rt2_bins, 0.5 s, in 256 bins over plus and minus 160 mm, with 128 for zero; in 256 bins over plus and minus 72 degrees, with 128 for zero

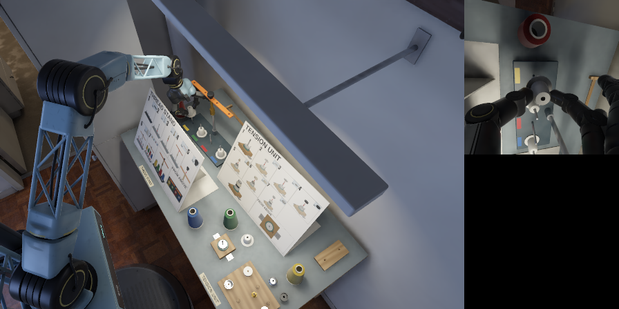R 645 561 944, 21 5 -98, 96 19 21, 22, tips 0 -25 176, 30 94 176, 0 21 178, -30 100 175. Base. Camera 419 -375 1982, 23 51 -83, 90 -44 -2

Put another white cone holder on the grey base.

0 128 128 119 128 128 129 242 128 128 128 128 128 128 128 128 128 128 128 128 128 128 128
